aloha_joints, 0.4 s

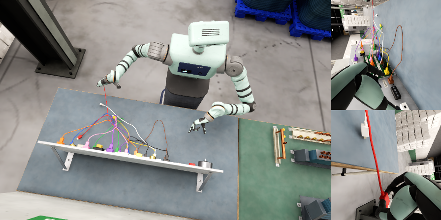R joints -27 31 36 122 36 -107 61, 159 -625 49, -42 -28 -87, 54 -84 1, 6, tips 15 27 91, 15 53 91, 5 38 53. L joints 35 44 -34 135 56 -78 -8, 449 91 162, 71 6 -71, -9 100 0, 61, tips 13 10 103, 13 -89 104, 5 -37 62. Torso joints 237. Base. Camera 764 -136 1290, -36 0 -93, -15 99 6
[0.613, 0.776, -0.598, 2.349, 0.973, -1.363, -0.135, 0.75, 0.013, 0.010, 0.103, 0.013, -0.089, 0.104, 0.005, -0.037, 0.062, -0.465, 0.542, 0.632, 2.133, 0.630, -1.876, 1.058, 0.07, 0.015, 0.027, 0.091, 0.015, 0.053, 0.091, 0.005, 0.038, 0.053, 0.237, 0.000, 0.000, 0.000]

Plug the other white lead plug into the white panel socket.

[0.612, 0.776, -0.599, 2.349, 0.972, -1.363, -0.135, 0.75, 0.013, 0.010, 0.104, 0.013, -0.089, 0.104, 0.005, -0.037, 0.062, -0.460, 0.525, 0.650, 2.123, 0.636, -1.909, 1.077, 0.00, 0.017, 0.047, 0.078, 0.019, 0.034, 0.078, 0.005, 0.038, 0.053, 0.237, 0.000, 0.000, 0.000]
